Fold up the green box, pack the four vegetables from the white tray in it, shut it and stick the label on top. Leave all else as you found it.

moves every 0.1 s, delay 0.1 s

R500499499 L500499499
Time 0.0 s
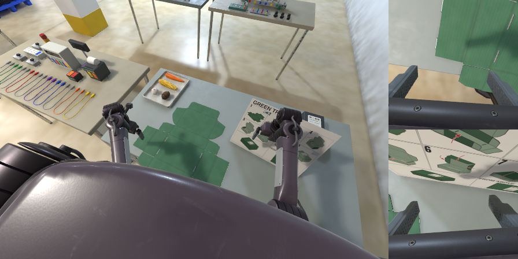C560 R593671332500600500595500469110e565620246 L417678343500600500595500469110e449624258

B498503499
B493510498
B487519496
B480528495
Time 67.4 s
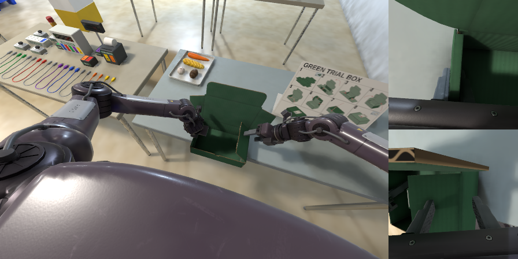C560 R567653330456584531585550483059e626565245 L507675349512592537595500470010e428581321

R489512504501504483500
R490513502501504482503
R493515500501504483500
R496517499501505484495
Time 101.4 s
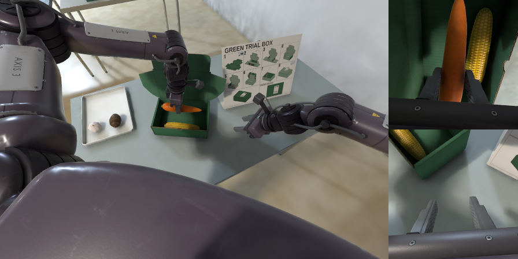C560 R548626330462582543565490575050e626552249 L484635356496600504493503400036e424538325

L499533500
L499530500
L499525499e507512503
L499519499e508506503
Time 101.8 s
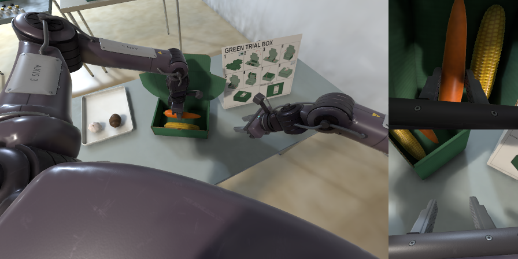C560 R548626330462582543565490575050e626552248 L483648356496600504493503400036e426545327

L499511500e506505502
L499507500500500500510
L500504499500500500508
hold
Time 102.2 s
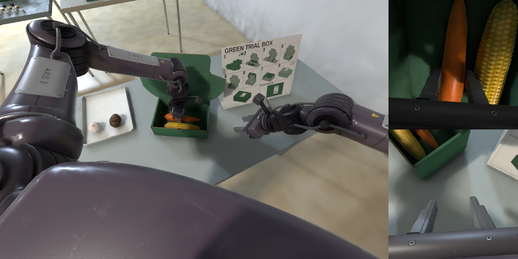C560 R548627330462582543565490575050e626552249 L483656356496600504493503400036e428548328

hold
hold
hold
L499499499
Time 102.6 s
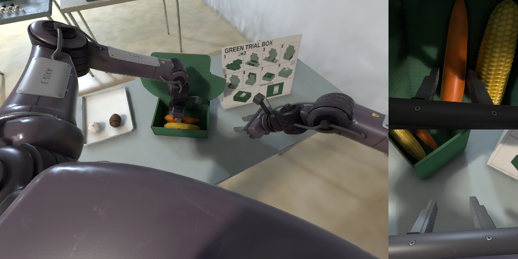C560 R548626330462582543565490575050e626552249 L483657356496600504493503400044e428548328

hold
L499496498
L500491498
L500482499
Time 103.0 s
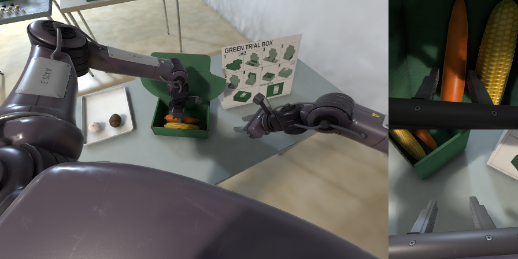C560 R548626330462582543565490575050e626552248 L483656356496600504493503400044e428548327

L500471498
L498462497500500500540
L491458497500499500540
L478463498500497500540e478483489
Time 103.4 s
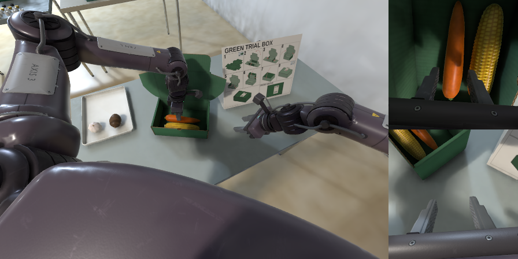C560 R548626330462582543565490575050e626552248 L483645355497600504493504400044e424543326

L462476497499495499540e467489483
L449487497499493499539e461496478
L442492497499493499500
L440494496499492500500
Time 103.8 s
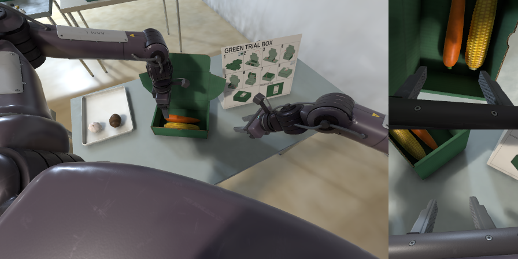C560 R548626330462582543565490575050e626552249 L468633355497600503500503400089e409538318

L441495496499492500500
L442497496499492500500
L442502496500492500500
L442507496500493499500
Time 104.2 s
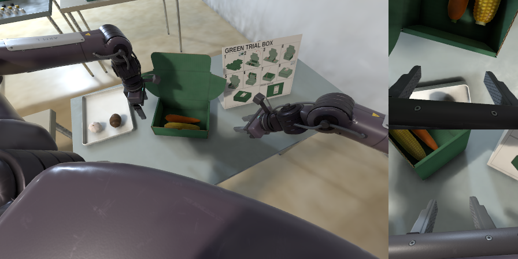C560 R548626330462582543565490575050e627552249 L445631354498600502510502401100e392542303

L442511497499493499500
L444513497499492500500
L446513497500492500500
L454511496500494500500
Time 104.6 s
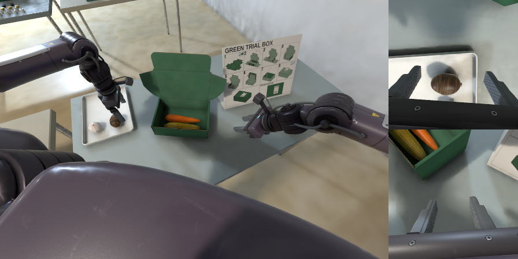C560 R548626330462582543565490575050e627552249 L419635352500600500522500402100e383548289

L468507497500496500500
L483503498
L494500498500499501500
hold
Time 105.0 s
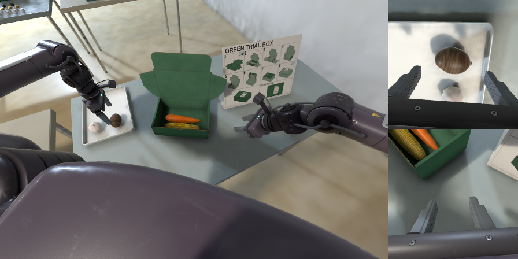C560 R548626330462582543565490575050e627552249 L402640351501600500530500405100e381551283

hold
L501499499
hold
hold
L502499499
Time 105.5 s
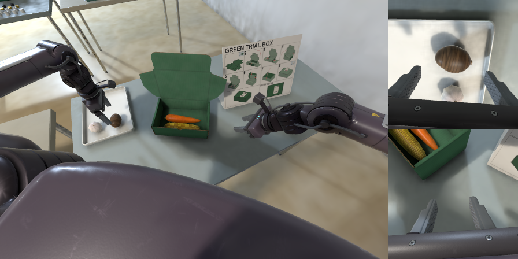C560 R548626330462582543565490575050e627552249 L401640351500600500530500405100e381551283

hold
hold
hold
L501505499500502500500
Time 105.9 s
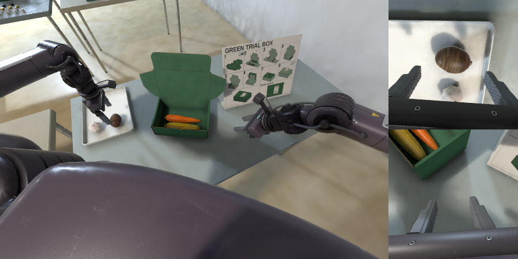C560 R548626330462582543565490575050e627552249 L401640351500600500530500405100e381551284

L501512499500505500500
L501523499500508500500
L500531499500511500500
L500530499501509500500
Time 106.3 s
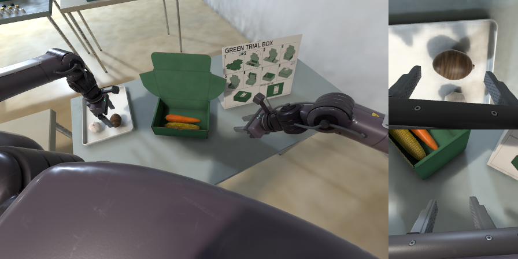C560 R548626330462582543565490575050e627552249 L401648351500600499521499402100e381550286

L501525499501506500500
L501517498
L501508498
L501502499
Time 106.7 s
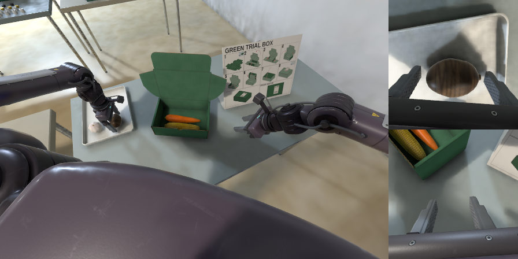C560 R548626330462582543565490575050e627552249 L401658351500600500513500401100e383551289

hold
hold
L500499499500500500495
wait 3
L501499499500500500495
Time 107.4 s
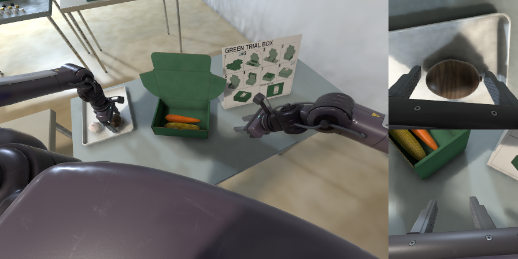C560 R548626330462582543565490575050e627552249 L401659351500600500513500401095e383551290

hold
L501498499500500500495
L500498498
L500499498500500500495
